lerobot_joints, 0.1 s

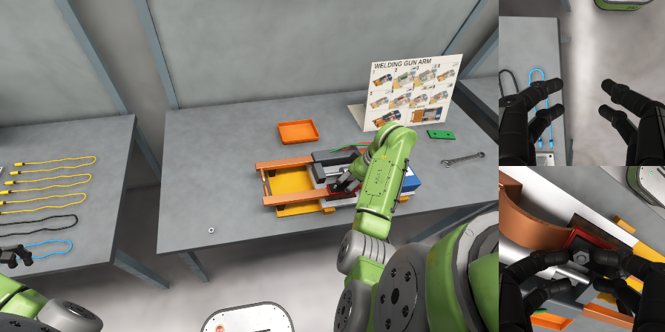R joints 33 1 39 70 139 135 -24, 483 -415 104, 14 9 -99, -55 84 0, 25, tips 19 -21 131, 18 21 131, -18 20 130, -18 -20 131. L joints 57 -19 80 53 62 -150 6, 303 534 183, 0 0 -100, -100 0 0, 45, tips 18 31 147, 18 -30 147, -18 -30 147, -18 30 147. Torso joints 800. Base. Head -9 54. Camera 105 -11 804, 57 -9 -81, -15 -99 0
{"right_j1.pos": 33.4, "right_j2.pos": 1.0, "right_j3.pos": 39.4, "right_j4.pos": 69.7, "right_j5.pos": 139.2, "right_j6.pos": 134.6, "right_j7.pos": -23.7, "right_grip.pos": 20, "right_thumb_x.pos": 18.8, "right_thumb_y.pos": -20.5, "right_thumb_z.pos": 130.7, "right_index_x.pos": 18.4, "right_index_y.pos": 20.7, "right_index_z.pos": 130.8, "right_middle_x.pos": -18.4, "right_middle_y.pos": 20.2, "right_middle_z.pos": 130.5, "right_ring_x.pos": -18.4, "right_ring_y.pos": -20.5, "right_ring_z.pos": 130.6, "left_j1.pos": 56.6, "left_j2.pos": -19.4, "left_j3.pos": 80.5, "left_j4.pos": 52.8, "left_j5.pos": 62.1, "left_j6.pos": -150.3, "left_j7.pos": 5.6, "left_grip.pos": 36, "left_thumb_x.pos": 18.4, "left_thumb_y.pos": 30.8, "left_thumb_z.pos": 146.9, "left_index_x.pos": 18.4, "left_index_y.pos": -30.4, "left_index_z.pos": 146.6, "left_middle_x.pos": -18.4, "left_middle_y.pos": -30.4, "left_middle_z.pos": 146.6, "left_ring_x.pos": -18.4, "left_ring_y.pos": 30.4, "left_ring_z.pos": 146.6, "t1.pos": 799.5, "forward.pos": 0.0, "left.pos": 0.0, "turn_left.pos": 0.0, "pan.pos": -8.7, "tilt.pos": 54.4}

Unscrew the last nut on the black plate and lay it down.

{"right_j1.pos": 32.3, "right_j2.pos": 1.5, "right_j3.pos": 34.7, "right_j4.pos": 76.0, "right_j5.pos": 138.1, "right_j6.pos": 131.1, "right_j7.pos": 9.2, "right_grip.pos": 20, "right_thumb_x.pos": 18.3, "right_thumb_y.pos": -20.9, "right_thumb_z.pos": 130.7, "right_index_x.pos": 18.4, "right_index_y.pos": 20.4, "right_index_z.pos": 130.5, "right_middle_x.pos": -18.4, "right_middle_y.pos": 20.4, "right_middle_z.pos": 130.6, "right_ring_x.pos": -18.4, "right_ring_y.pos": -20.3, "right_ring_z.pos": 130.4, "left_j1.pos": 56.6, "left_j2.pos": -19.4, "left_j3.pos": 80.5, "left_j4.pos": 52.8, "left_j5.pos": 62.1, "left_j6.pos": -150.3, "left_j7.pos": 5.6, "left_grip.pos": 36, "left_thumb_x.pos": 18.4, "left_thumb_y.pos": 30.8, "left_thumb_z.pos": 147.0, "left_index_x.pos": 18.4, "left_index_y.pos": -30.8, "left_index_z.pos": 146.7, "left_middle_x.pos": -18.4, "left_middle_y.pos": -30.8, "left_middle_z.pos": 146.7, "left_ring_x.pos": -18.4, "left_ring_y.pos": 30.8, "left_ring_z.pos": 146.7, "t1.pos": 799.5, "forward.pos": 0.0, "left.pos": 0.2, "turn_left.pos": 0.0, "pan.pos": -8.7, "tilt.pos": 54.4}
